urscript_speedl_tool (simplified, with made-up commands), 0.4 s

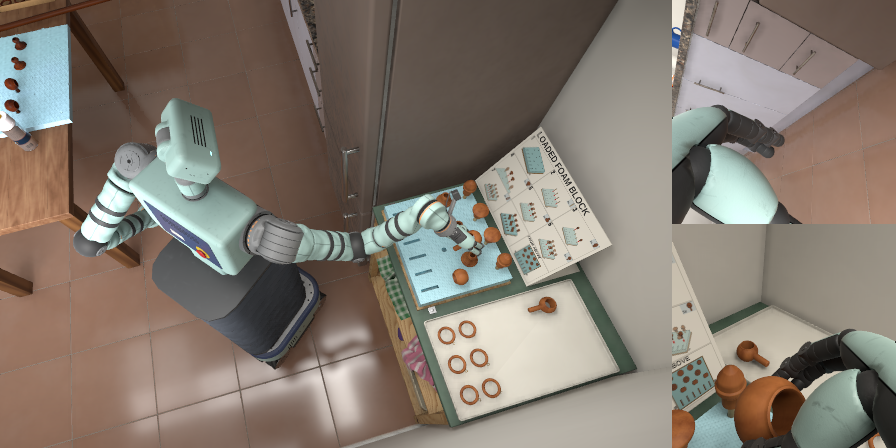R 354 1147 477, 50 81 32, 52 1 -85, 44, tips 13 11 104, 20 68 105, 5 69 105. L -670 1525 799, -14 94 30, -61 16 -77, 81, tips 13 10 103, 18 -89 104, 3 -90 105. Base. Camera 2216, -3 91 42, 100 3 0

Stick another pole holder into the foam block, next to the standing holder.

right: speedl(in_tool([0.000, 0.001, 0.000, 0.00, 0.00, 0.00]), a=5)
right: rq_move(162)
right: set_thumb([0.000, 0.000, 0.000])
right: set_index([0.000, 0.000, 0.000])
right: set_middle([0.000, 0.000, 0.000])
left: speedl(in_tool([0.000, 0.000, -0.001, 0.00, 0.00, 0.00]), a=5)
left: rq_move(0)
left: set_thumb([0.000, 0.000, 0.000])
left: set_index([0.000, 0.000, 0.000])
left: set_middle([0.000, 0.000, 0.000])
set_base([0.016, 0.100, 0.004])
